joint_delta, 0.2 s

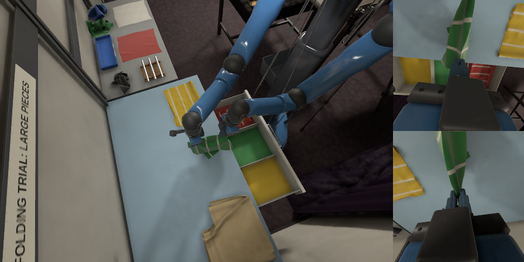R joints -7 55 41 0 -96 -141, 713 -136 973, 0 0 -100, 53 85 0, 11. L joints -28 33 83 1 -103 -4, 588 -59 976, 18 -12 -98, -54 -84 0, 3. Torso joints 714. Base. Camera 923 110 1826, -28 -30 -91, -67 74 -4

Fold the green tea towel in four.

R500500500500500500495 L500499502500498500501 B500500500
